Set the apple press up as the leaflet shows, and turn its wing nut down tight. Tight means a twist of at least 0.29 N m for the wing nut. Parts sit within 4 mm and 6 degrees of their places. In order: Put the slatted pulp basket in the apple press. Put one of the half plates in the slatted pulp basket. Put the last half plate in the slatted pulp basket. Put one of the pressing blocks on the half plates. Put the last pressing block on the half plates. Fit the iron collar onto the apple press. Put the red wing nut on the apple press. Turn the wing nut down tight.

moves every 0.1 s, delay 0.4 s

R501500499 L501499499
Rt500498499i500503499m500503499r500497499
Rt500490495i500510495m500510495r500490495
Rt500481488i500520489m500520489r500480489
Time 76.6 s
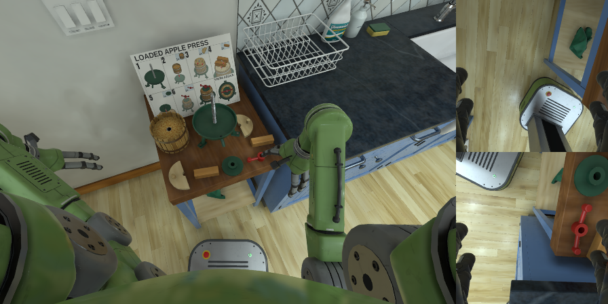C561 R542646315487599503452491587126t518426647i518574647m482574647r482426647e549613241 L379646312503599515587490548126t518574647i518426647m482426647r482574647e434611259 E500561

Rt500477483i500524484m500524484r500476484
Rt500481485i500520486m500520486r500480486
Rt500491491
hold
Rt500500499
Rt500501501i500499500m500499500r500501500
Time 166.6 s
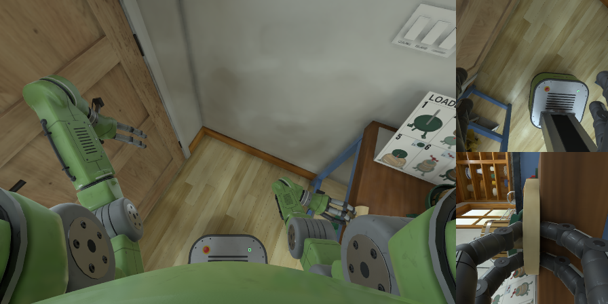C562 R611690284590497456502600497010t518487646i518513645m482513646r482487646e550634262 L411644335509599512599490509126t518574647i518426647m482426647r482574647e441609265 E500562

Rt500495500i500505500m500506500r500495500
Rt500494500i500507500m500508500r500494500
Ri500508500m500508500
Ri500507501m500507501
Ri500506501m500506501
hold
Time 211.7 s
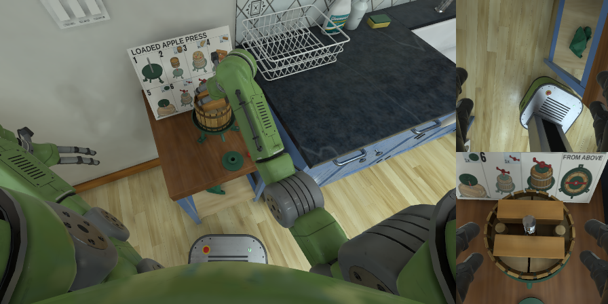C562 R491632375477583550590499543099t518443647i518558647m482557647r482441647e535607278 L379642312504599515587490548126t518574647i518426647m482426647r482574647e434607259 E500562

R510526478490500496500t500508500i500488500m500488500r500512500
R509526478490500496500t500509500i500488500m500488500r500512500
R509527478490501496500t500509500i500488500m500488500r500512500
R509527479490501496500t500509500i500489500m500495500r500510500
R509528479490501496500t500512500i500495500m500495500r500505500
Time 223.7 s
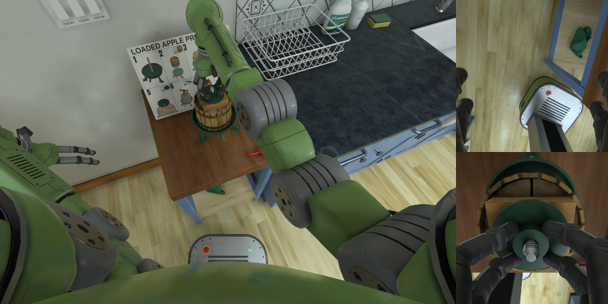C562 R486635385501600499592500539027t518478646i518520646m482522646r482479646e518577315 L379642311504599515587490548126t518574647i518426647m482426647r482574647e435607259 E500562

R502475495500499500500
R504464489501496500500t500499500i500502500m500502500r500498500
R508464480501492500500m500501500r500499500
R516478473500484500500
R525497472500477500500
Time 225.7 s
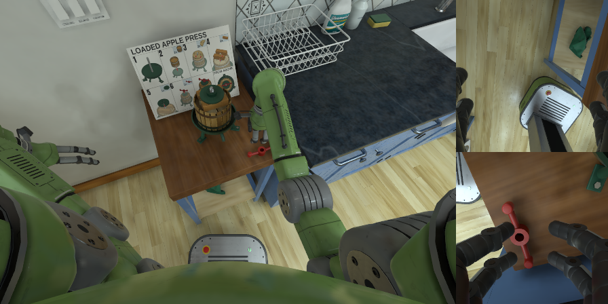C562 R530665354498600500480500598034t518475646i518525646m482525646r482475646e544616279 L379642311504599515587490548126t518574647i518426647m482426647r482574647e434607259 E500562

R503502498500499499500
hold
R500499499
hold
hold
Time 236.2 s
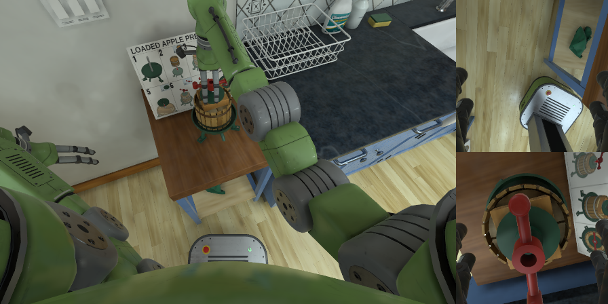C562 R483626386489599506489493599126t518426647i518573647m482574646r482427647e521579312 L379641311504599515587490548126t518574647i518426647m482426647r482574647e435607259 E500562

R506496503506514510500
R506496503506514510500
R506497503506515510500
R502498505506514509500
R494499508505511507500
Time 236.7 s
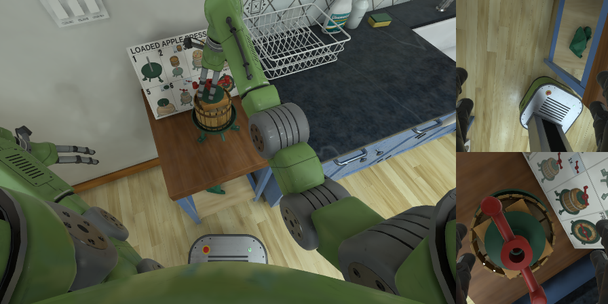C562 R484623389475594522520482596126t518426647i518573647m482574646r482427647e527588306 L379641311504599515587490548126t518574647i518426647m482426647r482574647e435607259 E500562

R484499520503506504500
R480500534t500501500
R492500543
R511500544t500502500
R532498533
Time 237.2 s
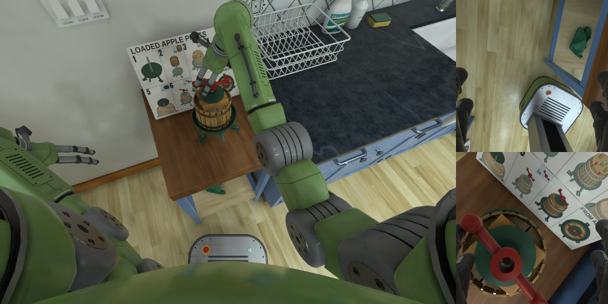C562 R481622396468587537543479588126t518425646i518573647m482574646r482427647e527592305 L379641312504599515587490548126t518574647i518426647m482426647r482574647e434607259 E500562

R546498516t501500500r500503502
R549499499t500499500r500504502
R545500486
R540502477r500509504
R533501469r500503501
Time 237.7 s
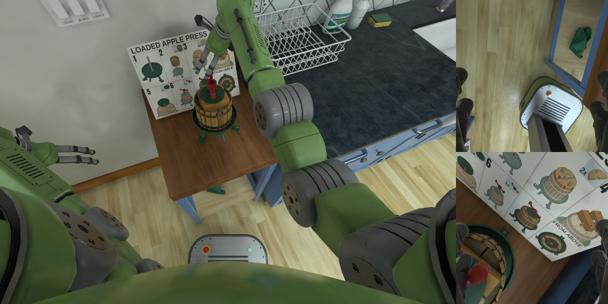C562 R490622414469588536543479588126t518427646i518573647m482574646r482422645e531581317 L379641311504599514587490548126t518574647i518426647m482426647r482574647e435607258 E500562

R521500459r500499500
R506500452r500498499
R486501455
R469501465
R458501483
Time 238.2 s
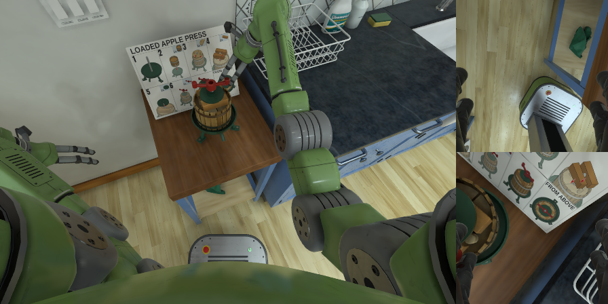C562 R508622401468587538544478587126t519426647i518574647m482574646r482428647e540593304 L379641311504599514587490548126t518574647i518426647m482426647r482574647e434607258 E500562

R455500500t500498499
R457500513t500497499
R462500521t501497499
R470499531
R480499539
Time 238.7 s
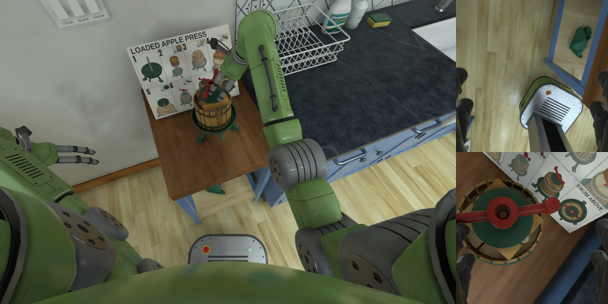C562 R492623388469587538543478587126t518428647i518573647m482574646r482426647e533597296 L379641312504599515587490548126t518574647i518426647m482426647r482574647e434607259 E500562

R499498543
R519498542
R537498530t500501500
R548499513r500503501
R549500497r500504502
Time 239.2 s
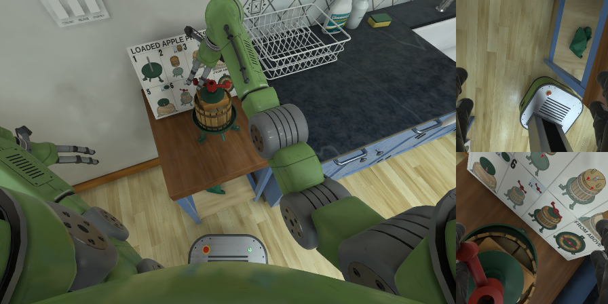C562 R479624406469588536542479588126t519425646i518573647m482574646r482424646e526584312 L379641311504599515587490548126t518574647i518426647m482426647r482574647e435607259 E500562

R544500485
R539501475501500500500r500507503
R531500467r500501500
R518500457
R502500452r500498499
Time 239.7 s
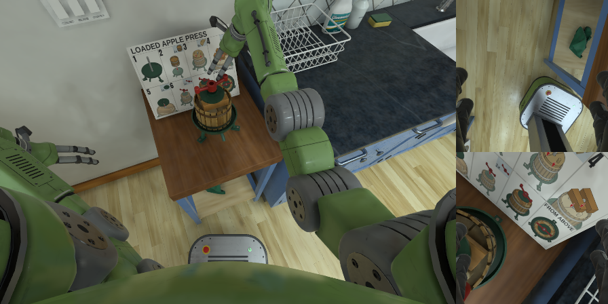C562 R500623411468587537543478588126t519426646i518574647m482574646r482426647e536585313 L379641311504599515587490548126t518574647i518426647m482426647r482574647e435607258 E500562

R482501458t499500500
R466501470r500499500
R457501487t499498500
R456501503t499498500
R458500515t500497499
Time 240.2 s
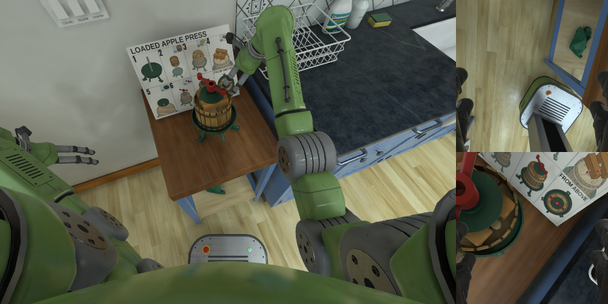C562 R505624390469587539544477587126t519428647i518574647m482574646r482427647e539596295 L379641311504599515587490548126t518574647i518426647m482426647r482574647e434607259 E500562

R463499523
R473499533t501498499
R485499542
R504498544t500501501
R523498541t500502501
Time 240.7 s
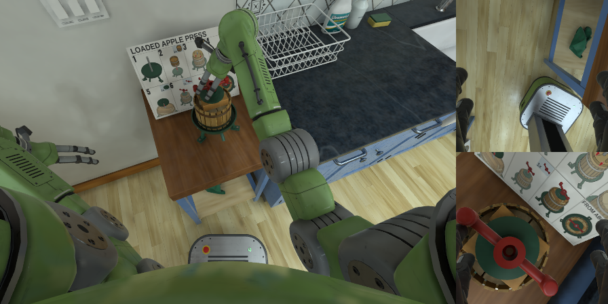C562 R482624393469588537543478588126t518425646i518574647m482574646r482426647e529591301 L379641311504599514587490548126t518574647i518426647m482426647r482574647e434607259 E500562

R540499526r500503501
R549499509
R549500493r500504502
R544500482r500507503
R538501472
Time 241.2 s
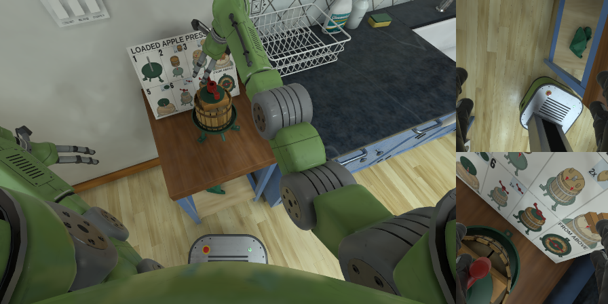C562 R487624413469588537543478588126t518426647i518574647m482574646r482424646e529579316 L379641311504599515587490548126t518574647i518426647m482426647r482574647e435607258 E500562

R529500465r500501500
R514500457r500498499
R498500452
R478501459
R463501473
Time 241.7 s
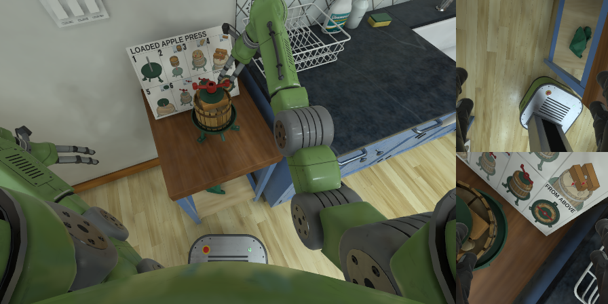C562 R507625403468587538544477587126t519427647i518574647m482574646r482428647e539590305 L379641311504599514587490548126t518574647i518426647m482426647r482574647e434607258 E500562

R457501492t500497499
R457501507t500497499
R459500518
R465499525
R475498535t501499499
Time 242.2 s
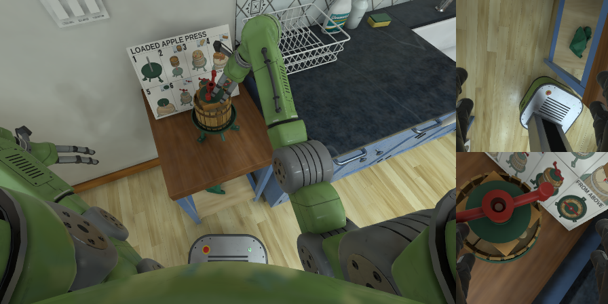C562 R495625388469587538543477587126t518429648i518574647m482574646r482427647e535595294 L379641312504599515587490548126t518574647i518426647m482426647r482574647e434607259 E500562

R488498543
R509498544t501502500
R529498538
R543499522t500501501
R550499505r500503502
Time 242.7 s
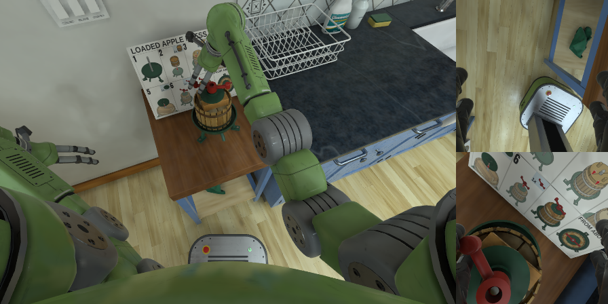C562 R478626404469588536543479588126t518424646i518574647m482574646r482424645e526584310 L379641311504599515587490548126t518574647i518426647m482426647r482574647e435607259 E500562

R547500489r500504502
R543500480r500508504
R534501471r500504502
R526501462
R508500455r500498499
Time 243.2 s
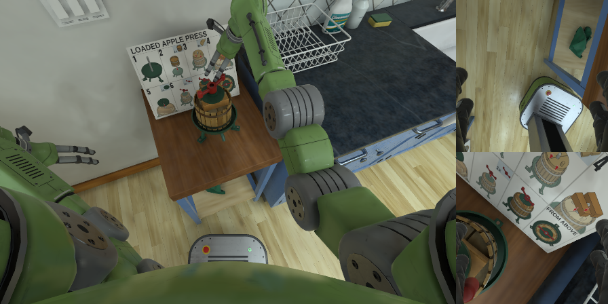C562 R498625412469587538544478587126t519426647i518574647m482574646r482423646e535582314 L379641311504599515587490548126t518574647i518426647m482426647r482574647e435607258 E500562

R494500455
R492500471
R497500489t499498499
hold
hold
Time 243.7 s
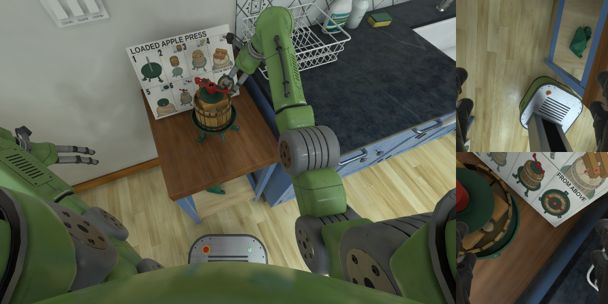C562 R507626393469587539544477587126t519428647i518574647m482574646r482427647e540593295 L379641311504599514587490548126t518574647i518426647m482426647r482574647e434607259 E500562

hold
hold
R501499497
R501499497
hold
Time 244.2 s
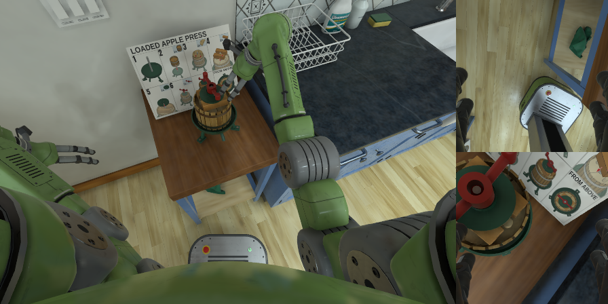C562 R506626390469587538543478587126t518426646i518574647m482574646r482426647e540593293 L379641311504599514587490548126t518574647i518426647m482426647r482574647e434607258 E500562

hold
R486500494
R473500490
R474499493
R484499498t501499500
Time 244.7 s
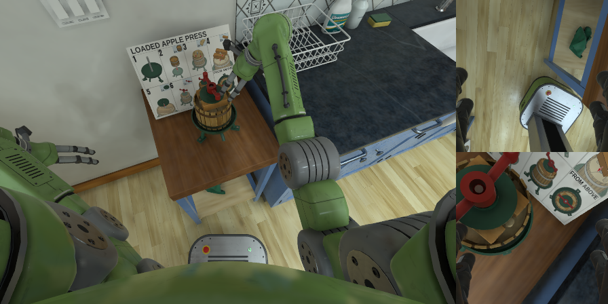C562 R506626390469587538543478587126t518426647i518574647m482574646r482426647e540593294 L379641311504599515587490548126t518574647i518426647m482426647r482574647e434607259 E500562

R493499499
hold
Rt501499500
hold
Rt501500499
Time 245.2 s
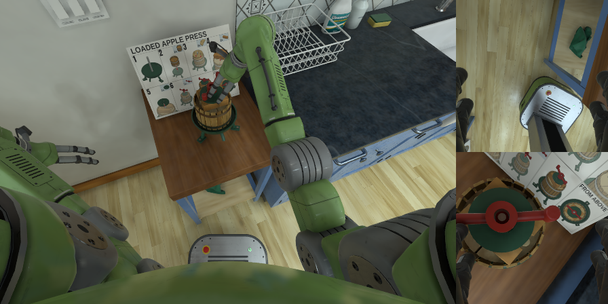C562 R496626388469587538543478587126t518426647i518574647m482574646r482426647e536593293 L379641311504599515587490548126t518574647i518426647m482426647r482574647e435607259 E500562

hold
R500499500
hold
hold
hold
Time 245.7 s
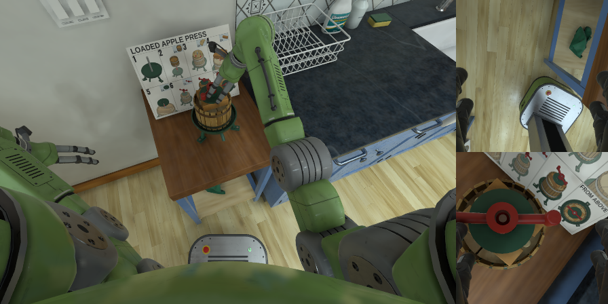C562 R496626388469587538543478587126t519426646i518574647m482574646r482426647e536593293 L379641311504599515587490548126t518574647i518426647m482426647r482574647e434607259 E500562

R498500499t500500501
R494500499
R489500501
R485500503
R484499505
R485499507
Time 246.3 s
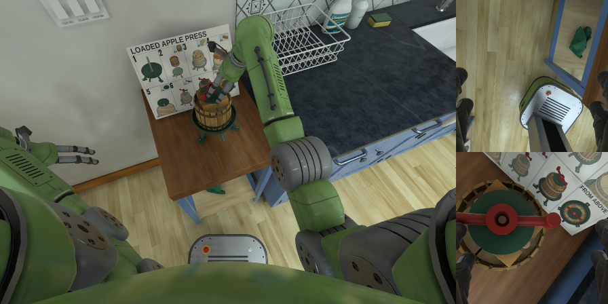C562 R495626388468587538543478588126t519426647i518574647m482574646r482426647e535593293 L379641311504599515587490548126t518574647i518426647m482426647r482574647e434607259 E500562

R486499508t500499499
R486499509t501499499
R487499508
R488499507t503500500
hold
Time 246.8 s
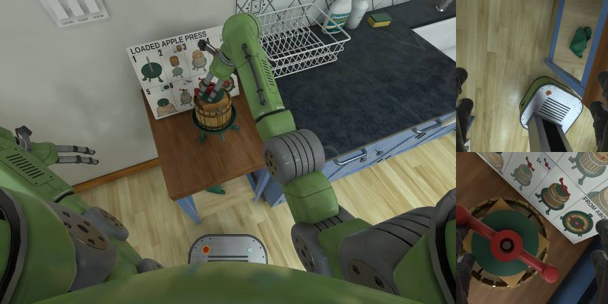C562 R487626391469587537542478588126t517427647i518574647m482574646r482426647e531590298 L379641311504599515587490548126t518574647i518426647m482426647r482574647e434607259 E500562

Rt505502502
Rt506503502
Rt507504502
R493500500t508504502
R499500496t509505502
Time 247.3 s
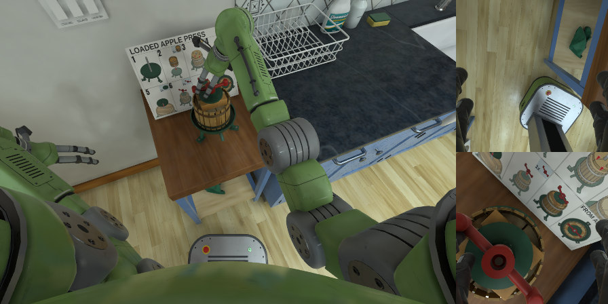C562 R484626395468588536540478589126t513423645i518574647m482574646r482426647e528588301 L378641312503599515587490548126t518574647i518426647m482426647r482574647e433607259 E500562

R505498491t509505502
R506489491t508504501
R507477493t506502500
R514472495501505503500
R524474497502509506500t499499500
R538483497504512510500t496497500
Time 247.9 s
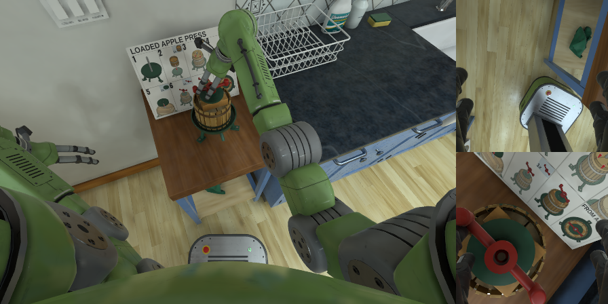C562 R487626392468587537541478589126t520427647i518574647m482574646r482426647e531590298 L379641311504599514587490548126t518574647i518426647m482426647r482574647e434607259 E500562

R549492496505515512500t495497500
R554497495505516514500
R555498494506516515500
R554498494506516515500
R553498495506515514500
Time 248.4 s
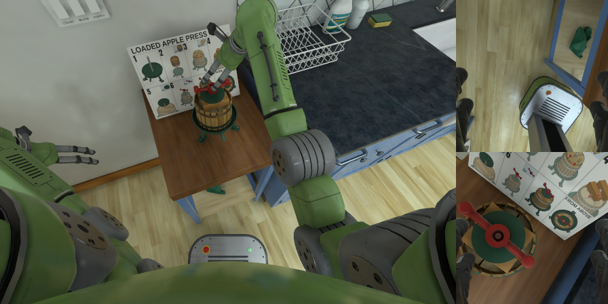C562 R499614390465582546556479580126t521427647i518574647m482574646r482426647e540592290 L379641311504599515587490548126t518574647i518426647m482426647r482574647e435607259 E500562

R549499495505513513500
R544499495505512513500
R535499496504509510500
R524500497503506506500
R513500498502504503500
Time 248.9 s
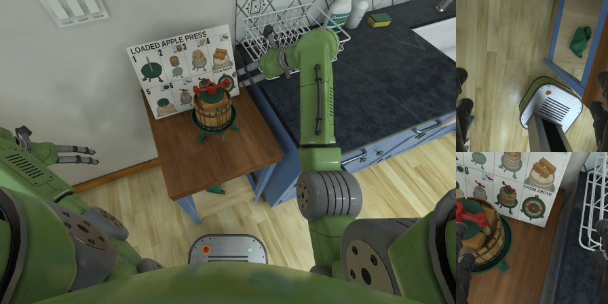C562 R528613389461565565581491558126t519426647i518574647m482574646r482426647e551601275 L379641312504599515587490548126t518574647i518426647m482426647r482574647e434607259 E500562

R504500499
R500499499500500500500
hold
hold
R501499499
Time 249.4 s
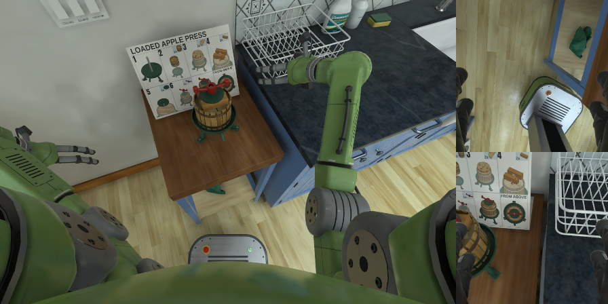C562 R542612387461556574588500547126t519426647i518574647m482574646r482426647e554604270 L379641312504599515587490548126t518574647i518426647m482426647r482574647e434607259 E500562

hold
hold
hold
hold
hold
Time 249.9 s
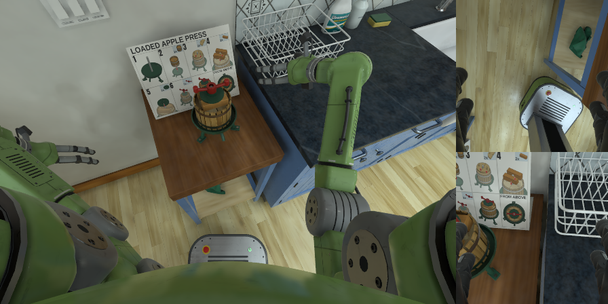C562 R542612388461556573588500547126t519426647i518574647m482574646r482426647e554604270 L379641312504599515587490548126t518574647i518426647m482426647r482574647e434607259 E500562

hold
hold
hold
